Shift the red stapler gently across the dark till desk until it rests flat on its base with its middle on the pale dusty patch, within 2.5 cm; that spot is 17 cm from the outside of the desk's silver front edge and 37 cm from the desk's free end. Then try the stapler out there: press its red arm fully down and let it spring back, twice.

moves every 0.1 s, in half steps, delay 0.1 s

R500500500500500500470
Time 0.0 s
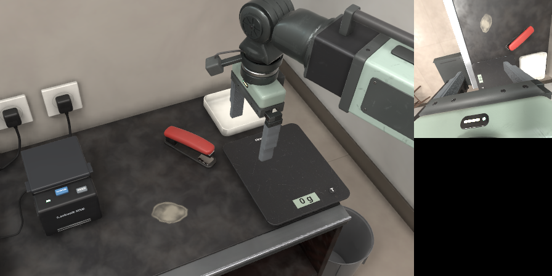C547 R526673411500600500459500591110e544606393

R494500508500506500500
R487500519500514500500
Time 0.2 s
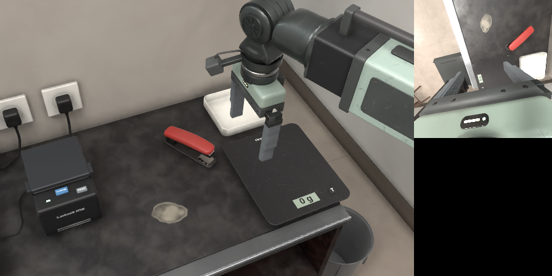C547 R525673412500600500460500592110e543606394

R478500531500522500500
R470500542500530500500
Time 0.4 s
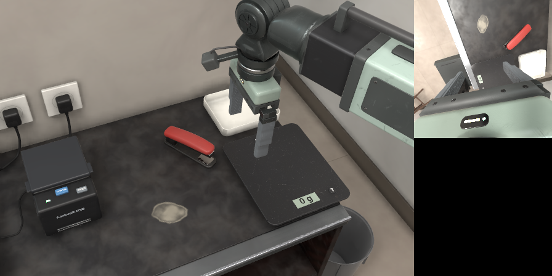C547 R523673415500600500468500595080e541606397

R465500548500534500500
R465500550500536500500
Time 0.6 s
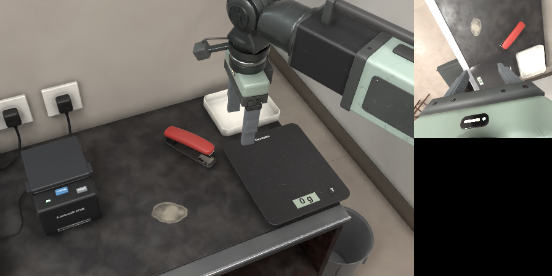C547 R519673420501600500481500598080e537606403

R465500548502536500500
R465500548502536500500
